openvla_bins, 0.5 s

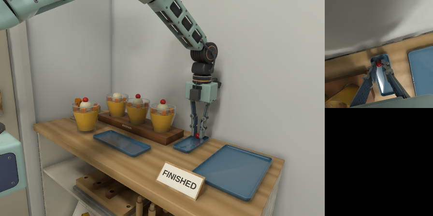R 132 85 761, -1 95 30, 79 20 -58, 18. Base. Camera 298, 6 -97 -25

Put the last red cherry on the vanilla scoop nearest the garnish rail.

123 81 120 128 128 128 29 128 128 128
